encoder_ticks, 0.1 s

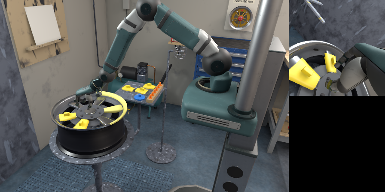R joints -9 50 103 -18 -5, 664 110 123, 14 -3 -99, 96 23 13, 23, tips 15 20 124, 15 74 125, 6 43 74. Torso joints 725. Base. Camera 1 873 698, 34 -82 -46, -92 -40 2
1943,2620,3225,1841,1989,23,15,20,124,15,74,125,6,43,74,725,0,0,2048

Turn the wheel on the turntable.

1950,2585,3304,1803,2111,23,15,19,124,15,73,125,6,43,75,725,0,0,2048
